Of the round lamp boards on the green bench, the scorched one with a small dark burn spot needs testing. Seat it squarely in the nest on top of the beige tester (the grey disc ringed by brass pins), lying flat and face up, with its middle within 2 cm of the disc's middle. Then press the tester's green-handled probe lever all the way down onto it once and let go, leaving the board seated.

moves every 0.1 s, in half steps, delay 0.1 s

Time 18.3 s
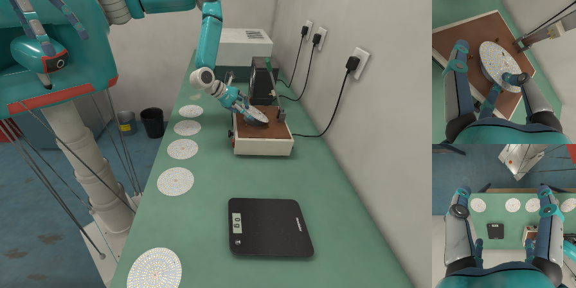C540 R422524345500600500572500569126t500427623i572500623m500572623r428500623e365483302 L529604425576564515563423512000t500503621i575500622m500493624r425500622e493513462

L500526502496500526500t500493495e499492504
L500520502497500521500t500494496e499498504
L501516504496500517500
L500508502496500511500t500495497
hold
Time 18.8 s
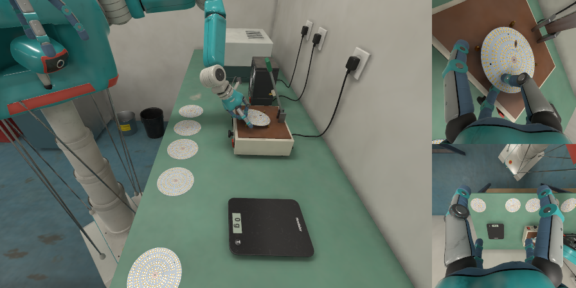C540 R422524344500600500572500569126t500427623i572500623m500572623r428500623e365483302 L529612425559580512578440515000t500502620i575500622m500490625r425500622e492512464

L498500500500500502500t500496498
Lm500516491
hold
L500500502498500502500
L501500504499500504500
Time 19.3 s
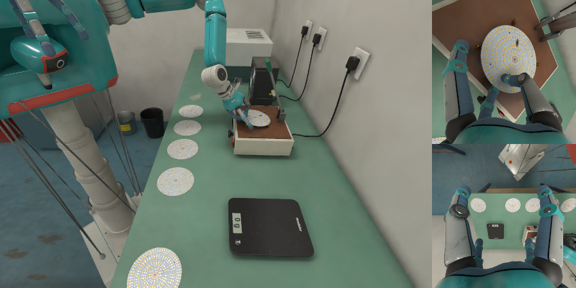C540 R422524344500600500572500569126t500427623i572500623m500572623r428500623e365483302 L529612425558581511579441515000t500502620i575500622m500490625r425500622e492512464

L503502505499500506500t500497499m500517490
L503506505
hold
L501508504
Lt500499500m500510496
